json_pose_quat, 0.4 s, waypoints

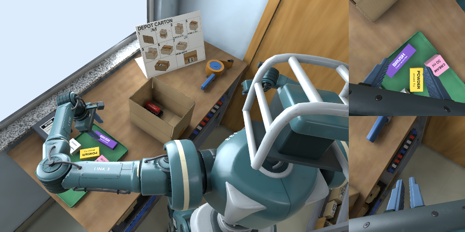R 487 -208 220, 39 -2 -92, -2 -100 2, 12. L 394 482 154, -2 -34 -94, -99 15 -4, 68. Base. Camera -160 312 1038, 55 -16 -82, -15 -98 9
{"right": {"position": [0.487, -0.208, 0.220], "rotation": [0.010, 0.979, -0.006, 0.202], "gripper": 0.012}, "left": {"position": [0.394, 0.482, 0.154], "rotation": [0.116, 0.638, -0.751, 0.125], "gripper": 0.068}, "base": [0.000, 0.000, 0.000]}

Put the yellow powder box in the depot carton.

{"left": {"position": [0.351, 0.545, 0.085], "rotation": [0.155, 0.710, -0.667, 0.165]}}
